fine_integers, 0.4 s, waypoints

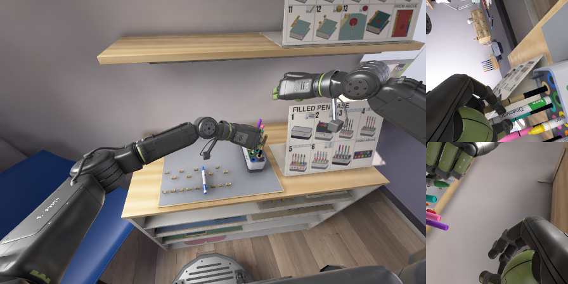R 551 -312 315, 79 -20 -59, 25 97 1, 8, tips 20 27 125, 21 61 126, 5 39 109, -9 34 64, -20 35 59. L 494 -229 179, 60 -66 -46, 74 68 0, 0, tips 23 -39 124, 22 -61 124, 5 -37 69, -9 -34 64, -20 -36 59. Base. Camera 103 -13 585, 69 -9 -72, -13 -99 0
55123,-31244,31479,2802,21827,-1355,831,1981,2659,12479,2092,6066,12552,474,3913,10915,-912,3438,6423,-2009,3481,5887,49371,-22870,17946,8373,19095,-5141,0,2332,-3908,12362,2223,-6100,12444,534,-3727,6859,-900,-3400,6419,-1993,-3557,5871,0,0,0

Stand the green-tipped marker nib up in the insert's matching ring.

55142,-31281,31453,2784,21811,-1373,813,2014,2685,12431,2087,6014,12520,476,3944,10929,-928,3451,6377,-1890,3422,5969,49787,-22628,17392,8371,19109,-5139,0,2384,-4742,12077,2154,-5406,12217,536,-3734,6859,-914,-3341,6453,-1920,-3516,5939,4,9,3
